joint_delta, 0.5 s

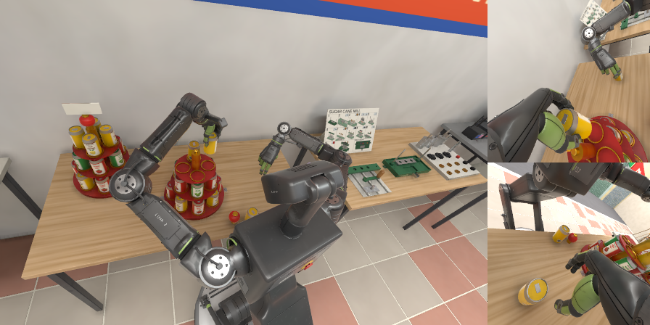R joints 78 62 -74 93 122 -92 -85, 411 -272 138, 1 2 -100, -46 89 1, 63, tips 15 7 124, 24 86 125, 6 86 126, -10 40 66, -21 40 59. L joints 107 27 -71 87 101 -80 7, 483 22 369, -1 0 -100, -52 85 1, 45, tips 15 -13 124, 24 -73 126, 6 -74 125, -10 -42 58, -22 -41 52. Torso joints 361. Base. Camera -124 352 972, 53 -46 -71, -50 -85 17

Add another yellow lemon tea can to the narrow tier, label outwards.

R469554503514497483434501i500500500m500500500r500500500l499500500 L427536473582431562534485t501494499i499504499m500503499r500500500l500500500 B500500500
